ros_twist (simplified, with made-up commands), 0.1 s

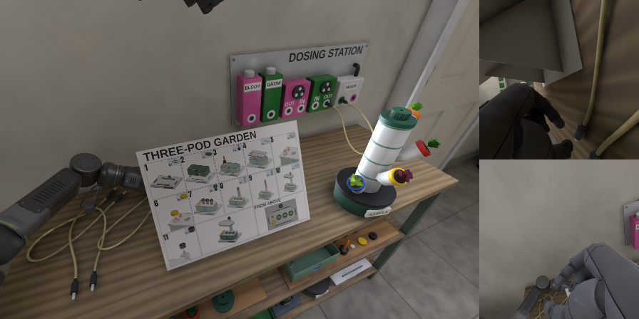R 391 98 554, -10 82 -56, 99 7 -8, 13, tips 15 27 125, 15 66 125, 7 43 74, -10 40 66, -21 39 59. L 640 254 41, 70 -34 -63, 43 90 0, 8, tips 15 -30 124, 15 -63 125, 7 -44 74, -10 -40 66, -21 -39 60. Base. Head 0 33. Camera 123 2 549, 79 0 -61, 0 -100 0

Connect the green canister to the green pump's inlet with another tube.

right_twist: {linear: {x: 0.000, y: 0.000, z: 0.000}, angular: {x: 0.00, y: 0.00, z: 0.00}}
right_gripper: {position: 0.013}
right_thumb: {thumb_x: 0.000, thumb_y: 0.000, thumb_z: 0.000}
right_index: {index_x: 0.000, index_y: 0.000, index_z: 0.000}
right_middle: {middle_x: 0.000, middle_y: 0.000, middle_z: 0.000}
right_ring: {ring_x: 0.000, ring_y: 0.000, ring_z: 0.000}
right_little: {little_x: 0.000, little_y: 0.000, little_z: 0.000}
left_twist: {linear: {x: 0.014, y: -0.014, z: -0.071}, angular: {x: 0.00, y: 0.00, z: 0.00}}
left_gripper: {position: 0.000}
left_thumb: {thumb_x: 0.012, thumb_y: -0.074, thumb_z: -0.016}
left_index: {index_x: 0.012, index_y: 0.072, index_z: -0.017}
left_middle: {middle_x: 0.010, middle_y: 0.000, middle_z: -0.021}
left_ring: {ring_x: 0.000, ring_y: -0.010, ring_z: -0.022}
left_little: {little_x: -0.009, little_y: 0.000, little_z: -0.023}
cmd_vel: {linear: {x: 0.000, y: 0.000}, angular: {z: 0.00}}
head: {pan: 0.00, tilt: 0.00}
